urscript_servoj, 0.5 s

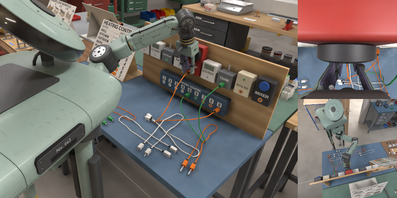R joints -25 113 69 76 -97 -101 -37, 796 -180 1071, 29 -9 -95, -33 -94 -1, 26. Torso joints 571. Base. Camera -258 -466 1558, 78 35 -52, 44 -90 5
servoj([-0.4281, 1.9757, 1.1984, 1.3229, -1.7015, -1.7689, -0.6459])
rq_move(200)
set_torso([0.571])
set_base([0.000, 0.000, 0.0000])

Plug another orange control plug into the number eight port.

servoj([-0.4996, 1.9368, 1.0508, 1.4988, -1.8204, -1.8109, -0.3730])
